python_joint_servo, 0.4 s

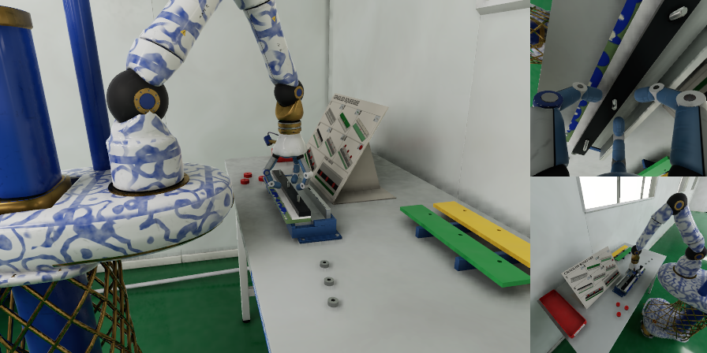R joints -25 33 3 123 -4 24 32, 397 176 66, 0 0 -100, 100 -1 0, 49, tips 0 -33 134, 28 16 134, -28 17 134. Torso joints 576. Base. Camera 176 -765 406, 15 94 -30, 98 -17 -4
arm.servo_j([-0.438, 0.578, 0.051, 2.142, -0.074, 0.424, 0.557])
arm.gripper.move(0.049)
arm.move_thumb(0.000, -0.033, 0.134)
arm.move_index(0.028, 0.016, 0.134)
arm.move_middle(-0.028, 0.017, 0.134)
torso.move(0.576)
base.move(0.000, 0.000, 0.000)

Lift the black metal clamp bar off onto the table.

arm.servo_j([-0.441, 0.605, 0.047, 2.140, -0.076, 0.399, 0.559])
arm.move_thumb(0.000, -0.032, 0.133)
arm.move_index(0.029, 0.016, 0.134)
